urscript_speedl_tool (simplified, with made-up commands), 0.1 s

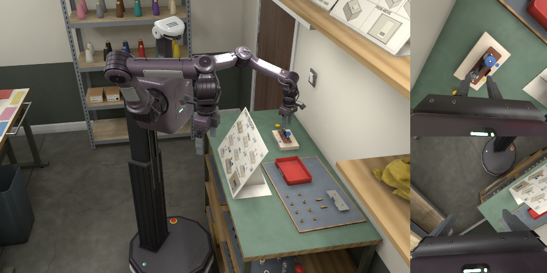R -2 741 1097, 0 100 0, 39 0 92, 110. L 455 1121 1840, 0 100 0, -76 0 -65, 36. Base. Camera 1238, -1 55 84, 100 1 0

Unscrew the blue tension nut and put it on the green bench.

right: speedl(in_tool([-0.001, -0.003, 0.001, 0.00, 0.00, 0.00]), a=5)
right: rq_move(0)
left: speedl(in_tool([0.123, 0.041, 0.022, 0.00, 0.00, 1.59]), a=5)
left: rq_move(172)
set_base([0.000, 0.000, 0.00])
